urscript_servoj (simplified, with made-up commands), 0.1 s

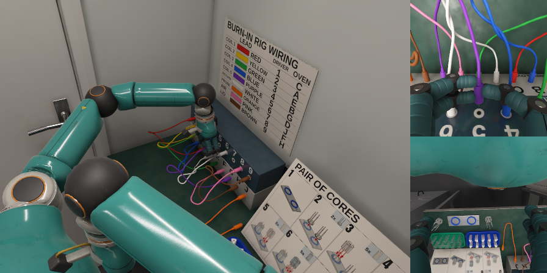R joints 155 56 -55 124 147 -98 26, 197 -63 326, 1 0 -100, 0 100 0, 126, tips 0 -75 146, 12 74 147, -12 74 147. L joints 118 75 -79 81 98 -88 -61, 612 316 130, 11 0 -99, 6 100 0, 5, tips 0 12 128, 12 -9 130, -12 -10 130. Torso joints 368. Base. Camera 169 -317 840, 43 63 -64, 85 -52 6
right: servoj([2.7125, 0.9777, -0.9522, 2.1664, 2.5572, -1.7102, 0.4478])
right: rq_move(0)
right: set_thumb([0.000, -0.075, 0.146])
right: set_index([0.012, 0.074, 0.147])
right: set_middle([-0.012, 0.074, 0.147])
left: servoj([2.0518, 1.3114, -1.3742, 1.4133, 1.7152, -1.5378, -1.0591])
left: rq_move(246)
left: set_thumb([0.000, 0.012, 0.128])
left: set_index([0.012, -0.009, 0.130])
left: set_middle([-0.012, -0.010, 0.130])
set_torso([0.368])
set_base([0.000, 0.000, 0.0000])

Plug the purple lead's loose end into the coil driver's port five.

right: servoj([2.7132, 0.9775, -0.9519, 2.1667, 2.5579, -1.7096, 0.4487])
left: servoj([2.0417, 1.2826, -1.3741, 1.3660, 1.7028, -1.5258, -1.0792])
left: rq_move(255)
left: set_thumb([0.000, -0.001, 0.120])
left: set_index([0.012, 0.002, 0.124])
left: set_middle([-0.012, 0.002, 0.123])
set_base([0.000, 0.000, -0.0004])
